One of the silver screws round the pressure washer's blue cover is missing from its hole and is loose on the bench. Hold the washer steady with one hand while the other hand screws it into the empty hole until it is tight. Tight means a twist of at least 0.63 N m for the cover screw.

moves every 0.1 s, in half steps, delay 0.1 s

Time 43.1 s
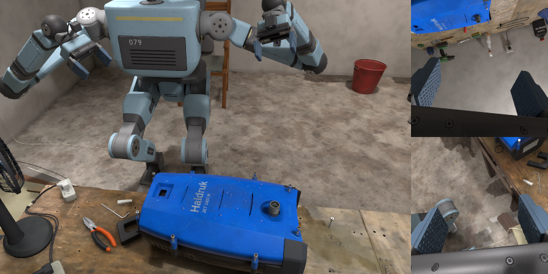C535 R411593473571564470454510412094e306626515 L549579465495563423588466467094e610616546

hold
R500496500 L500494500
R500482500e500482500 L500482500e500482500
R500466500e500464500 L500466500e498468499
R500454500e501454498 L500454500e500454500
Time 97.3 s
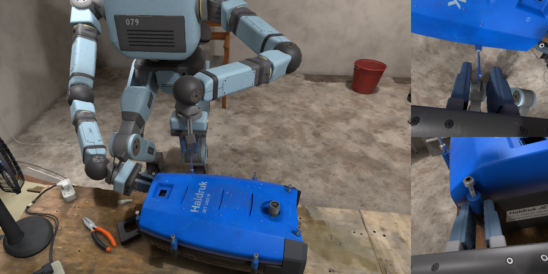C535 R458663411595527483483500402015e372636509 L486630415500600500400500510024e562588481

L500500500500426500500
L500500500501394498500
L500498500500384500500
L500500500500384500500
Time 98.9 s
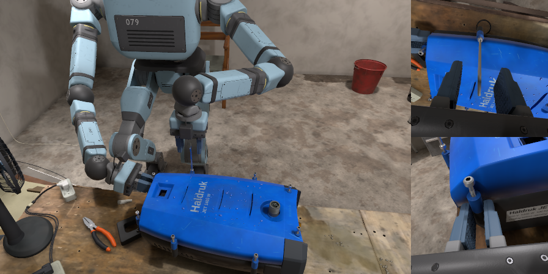C535 R458663411595527483483500402015e372636509 L486630415500600500599500490023e557601483

L500500500500500500477
L500500500
hold
L497500501500524500500
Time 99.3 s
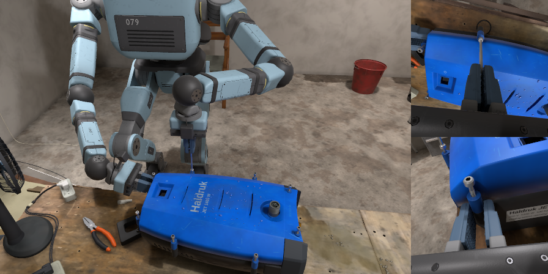C535 R458663411595527483483500402015e372636509 L486630415500600500600500490004e557601483

L495502502500566500500
L492502503500596500500
L492502505501606498500
L493502508501606498500
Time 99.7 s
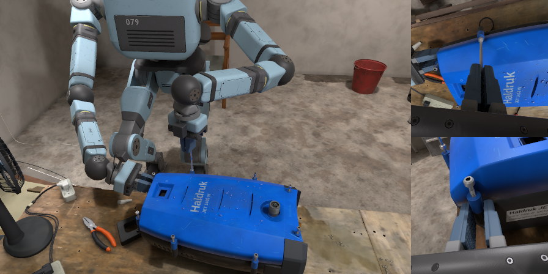C535 R458663411595527483483500402015e372636509 L484630416500600500576500435004e558598482

L494502509500606500500e504492500
L496502509500606500500
L497502512501606498500
L499502513501606498500
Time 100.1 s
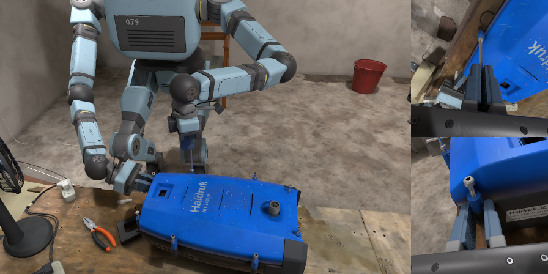C535 R458663411595527483483500402015e372636509 L483630418500600500508500400004e560595482

L502502511500606500500
L505502510500606500500
L505502510501604498500
L507502509501606498500
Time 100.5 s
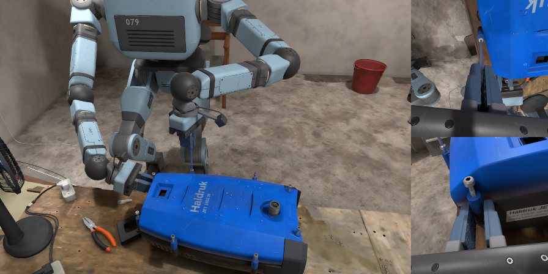C535 R458663411595527483483500402015e372636509 L484630420500600500435500424004e562592482

L508502507500606500500
L510502506502606501500
L511502504502606501500
L507502503500582500500
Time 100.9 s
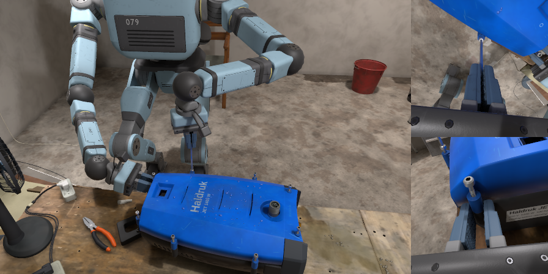C535 R458663411595527483483500402015e372636509 L486630421500600499400500492004e565589483

L504502501501540498500
L502502501503512499500
hold
hold
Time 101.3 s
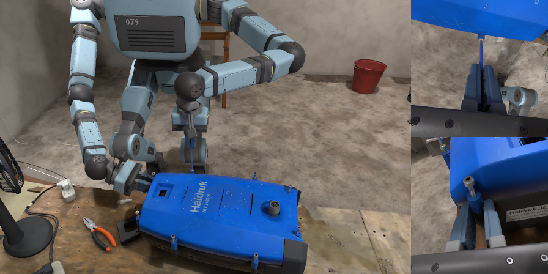C535 R458663411595527483483500402015e372636509 L486630421500600499400500509004e565588483

L501502503502502501520
hold
hold
hold
L501498498500474500529
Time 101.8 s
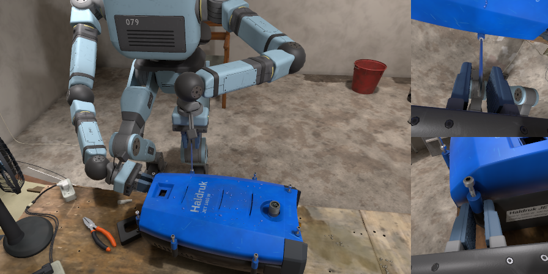C535 R458663411595527483483500402015e372636509 L487630422500600500401500510024e565588483

L500498500500426500500
L500500500500394500500
L500500500500384500500
L500500500500384500500
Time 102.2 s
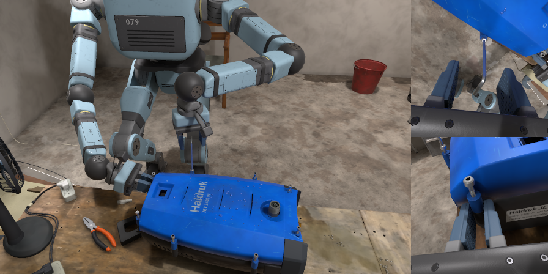C535 R458663411595527483483500402015e372636509 L487630421500600500412500452053e565591484

L500500500500384500500
L500500500500384500500
L500500500500384500500e494524504
L498500499500384500500
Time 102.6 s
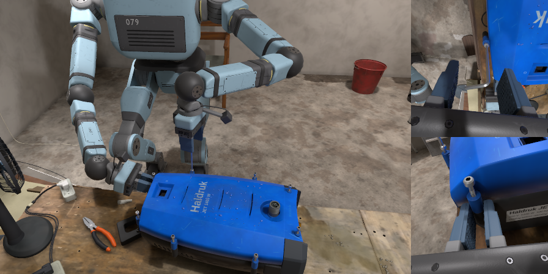C535 R458663411595527483483500402015e372636509 L487630421500600500482500402053e564595484

L498500499500384500500
L500500500500382500500
L500500500500384500500
L500500500500384500500
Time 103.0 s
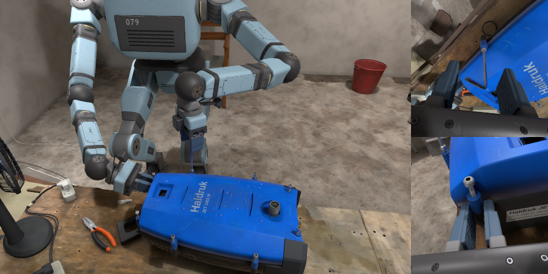C535 R458663411595527483483500402015e372636509 L486630421500600500566500425053e563599485

L500500500501384498500
L499500502500410500460
L500500500500458500460
L500500500500490500460
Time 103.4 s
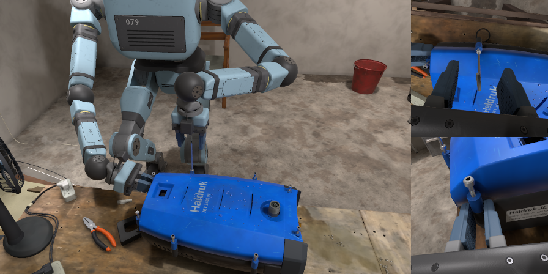C535 R458663411595527483483500402015e372636509 L486630422500600500599500489053e562602485

L500500500500500500460
L500500500500502500477
hold
L502500501498524499500
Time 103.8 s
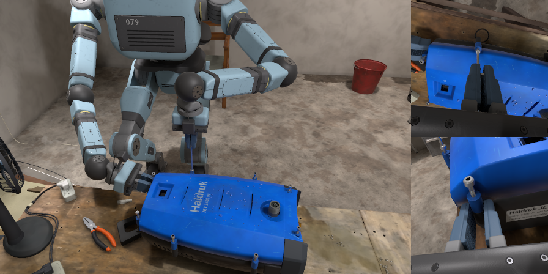C535 R458663411595527483483500402015e372636509 L486630421500600500599500490004e561602485

L507502498498566499500
L510502495500596500500
L509502493500604500500
L509502493500604500500
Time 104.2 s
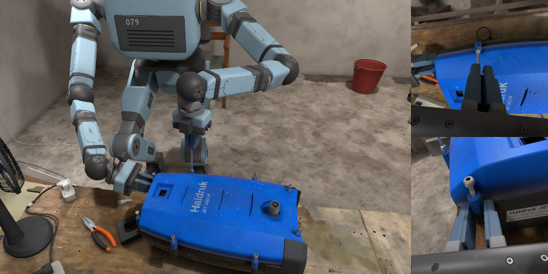C535 R458663411595527483483500402015e372636509 L488630421500600500582500442004e563598485

L507502492500604500500
L506502491499606502500
L504502491500606500500
L500502489500606500500
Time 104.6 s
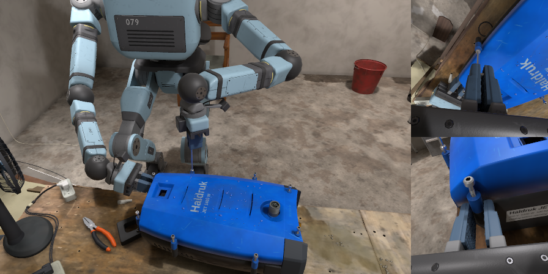C535 R458663411595527483483500402015e372636509 L489630419500600500517500402004e564594484

L497502490500606500500
L497502490500606500500
L495502492502606501500
L494502493502606501500
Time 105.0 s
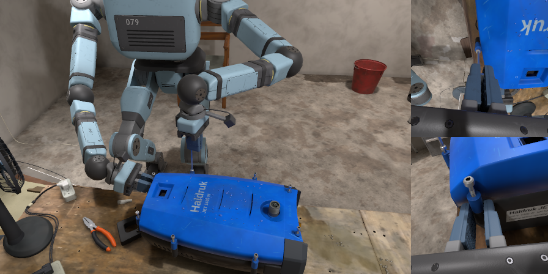C535 R458663411595527483483500402015e372636509 L489630416500600499443499418004e563591483

L491502494502606501500
L491502496503606499500
L490502498503606499500
L494502500502582501520
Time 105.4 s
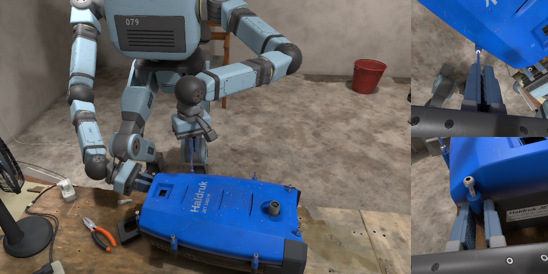C535 R458663411595527483483500402015e372636509 L486630415500600499401500483004e562588481

L497502501502540501500
hold
hold
L500498500501474498529
